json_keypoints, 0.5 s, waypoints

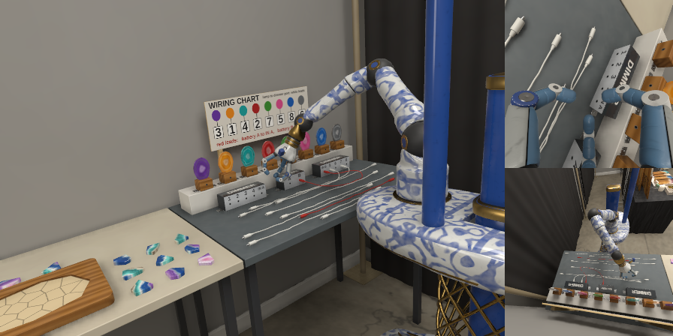R 595 159 931, 26 51 -82, 95 -1 30, 42, tips 0 -29 133, 25 14 133, -25 15 132. Base. Camera -491 943 1347, 81 -52 -26, -56 -82 -11
{"arm": {"points": [563.4, 98.3, 1029.9, 565.2, 159.7, 922.3, 624.2, 159.0, 940.6], "thumb": [0.0, -28.6, 132.6], "index": [25.0, 14.3, 132.7], "middle": [-25.3, 14.7, 132.1]}, "base": [0.0, 0.0, 0.000]}

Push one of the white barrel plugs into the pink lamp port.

{"arm": {"points": [595.8, 195.9, 1001.6, 567.8, 249.2, 893.3, 621.3, 276.1, 910.7], "thumb": [0.0, -28.4, 132.8], "index": [25.1, 14.4, 132.7], "middle": [-25.4, 14.8, 132.1]}, "base": [0.1, 0.0, 0.000]}
